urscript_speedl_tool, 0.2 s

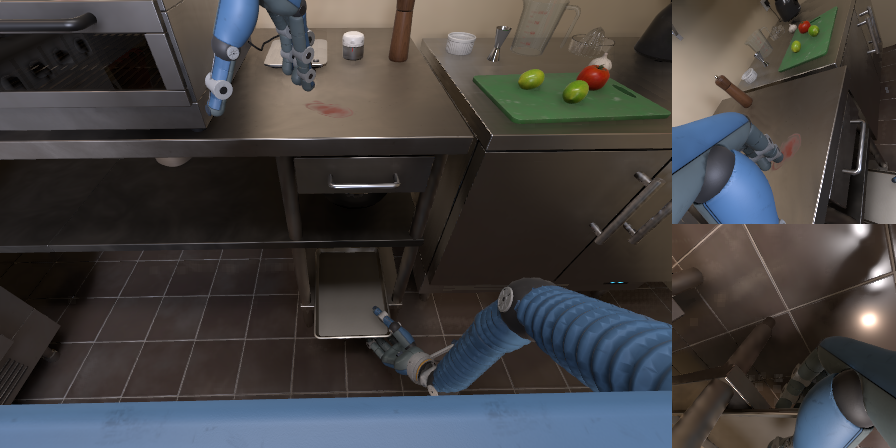R 145 1004 496, -56 -11 82, -9 99 8, 37, tips 26 44 198, 36 106 199, 7 109 199, -21 107 193. L -121 212 519, -16 99 6, -68 -7 -73, 154, tips 27 18 196, 37 -167 198, 7 -168 200, -22 -169 194. Camera 1209, 0 73 69, 100 0 0

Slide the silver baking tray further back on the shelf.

speedl(in_tool([-0.065, -0.012, -0.054, -0.14, 0.01, -0.02]), a=5) # right
rq_move(189) # right
set_thumb([0.000, 0.000, 0.000]) # right
set_index([0.000, 0.000, 0.000]) # right
set_middle([0.000, 0.000, 0.000]) # right
set_ring([0.000, 0.000, 0.000]) # right
speedl(in_tool([0.000, 0.000, 0.000, 0.00, 0.00, 0.00]), a=5) # left
rq_move(0) # left
set_thumb([0.000, 0.000, 0.000]) # left
set_index([0.000, 0.000, 0.000]) # left
set_middle([0.000, 0.000, 0.000]) # left
set_ring([0.000, 0.000, 0.000]) # left
